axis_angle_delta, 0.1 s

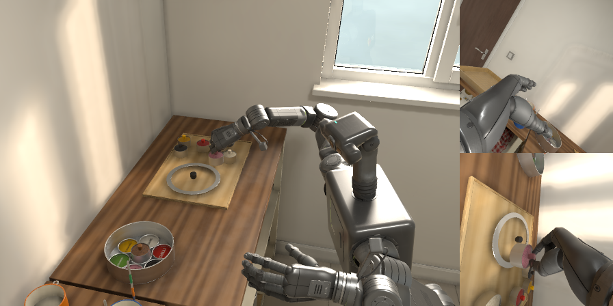R 454 -468 989, 35 -54 -77, 83 55 -1, 4, tips 15 33 124, 16 58 126, 6 45 64, -10 42 56, -22 41 51. L 352 301 1219, 59 -80 -14, -79 -53 -29, 96, tips 15 12 123, 21 -106 124, 4 -106 125, -13 -107 122, -28 -104 102. Base. Camera 465 926 1858, -4 -84 -53, -100 4 1

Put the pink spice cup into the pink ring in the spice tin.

right position: 2.9 5.3 -0.1; rotation: 0.00 0.00 1.00 8.0; gripper: 0.0; thumb: 0.1 1.1 -0.3; index: 0.1 -1.1 -0.4; middle: 0.0 0.0 0.0; ring: 0.0 0.0 0.0; little: 0.1 -0.1 0.1
left position: 0.0 0.0 0.0; rotation: -0.80 0.49 -0.34 0.1
base: 0.0 0.0 0.0
